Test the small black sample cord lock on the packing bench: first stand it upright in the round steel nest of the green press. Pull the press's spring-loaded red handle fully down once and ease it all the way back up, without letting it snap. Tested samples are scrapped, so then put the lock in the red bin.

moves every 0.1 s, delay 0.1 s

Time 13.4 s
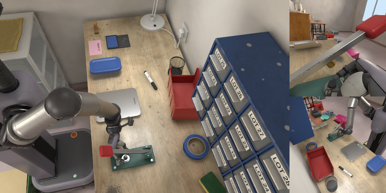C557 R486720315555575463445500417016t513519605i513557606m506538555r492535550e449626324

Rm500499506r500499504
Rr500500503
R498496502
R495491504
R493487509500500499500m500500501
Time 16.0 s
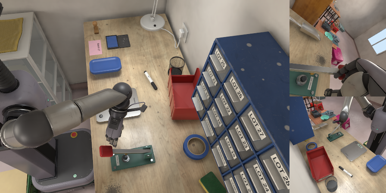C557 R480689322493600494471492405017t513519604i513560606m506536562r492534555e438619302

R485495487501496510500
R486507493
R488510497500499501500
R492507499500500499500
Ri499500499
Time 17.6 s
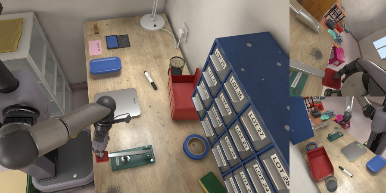C557 R467700315495600498478497403017t513519604i512559605m506536562r492534555e432620290

R492526500502500494500
R495521500501500495500
R496517500502500496500i500502500
R498513501
R499510501501500498500i500503500
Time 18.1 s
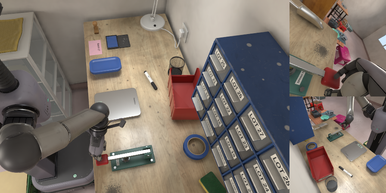C557 R465709314503600500478501403016t513519604i513559605m506536562r492534555e433622289

R499508501
R500508501i499503501
R500507501
R500507501
R500507501
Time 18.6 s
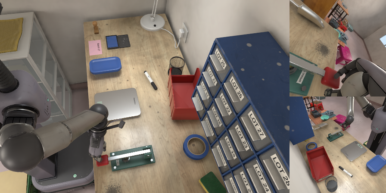C557 R465711314505600500478501403017t513519604i513559605m506536562r492534555e434622289

hold
R500506500i499503501
hold
hold
hold
R501496501501501502500i499504501
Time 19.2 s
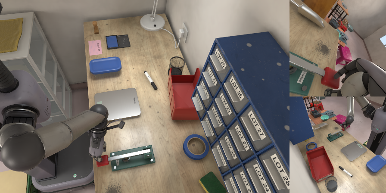C557 R465712314505600500478501402016t513519604i513559605m506536562r492534555e435623289

R502487501501501503500
R504477502500500506500
R505472502499500508500i499504500
R508470503499500509500
R510469503498500509500i499504500
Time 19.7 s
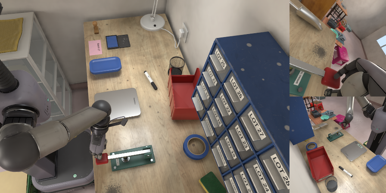C557 R466704314498600499477499403017t513519604i512559605m506536562r492534555e432621289

R512469503498500509500
R513471503498500509500
R513475503499500508500i500504501
R512479503499500507500
R510483503499500505500
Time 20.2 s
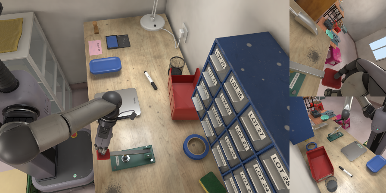C557 R470691315485599497478494403017t513519604i512560605m506536562r492534555e432619292

R508487503499500504500
R507490502499500503500i500503500
R506491502499500503500
R507491502
R507490503
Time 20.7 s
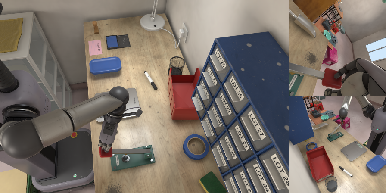C557 R474686316480598495478491403017t513519604i513560605m506536562r492534555e434619295

R509493509500501497500
R511498516499503493500i500498500
R512509526498505487500
R512520532497507483500i500497500
R510528534496507480500
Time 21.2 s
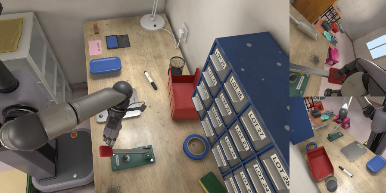C557 R479686322488599494474491404017t513519604i512561606m506536562r492534555e436618300

R508531530496508478500
R506530522495508477500
R504529513495508478500
R502528502494507478500
R500527494494507479500
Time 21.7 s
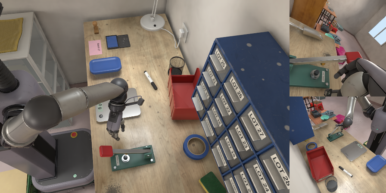C557 R483699331518597486461495408017t513519604i512560606m506536562r492534555e441619313

R498525485493507478500
R497525480492507479500
R497524476491507479500
R497524475491507480500
R499524476492506482500
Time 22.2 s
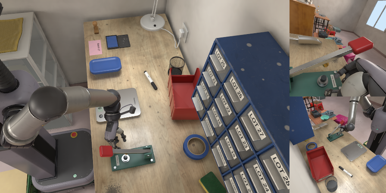C557 R483710323545585472450498413017t513519604i512560606m506536562r492534555e442619320

R503525479494505486500
R507523483496503491500
R510519488
R507511493
hold
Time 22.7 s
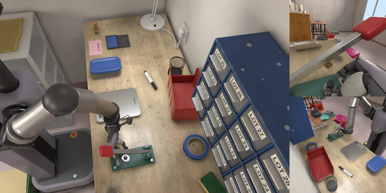C557 R486719315556574463445500416017t513519604i512560606m506536562r492534555e447624327

R500501500
hold
hold
R500499501t500505500i500493500
R500500502500501500500
Ri501493500
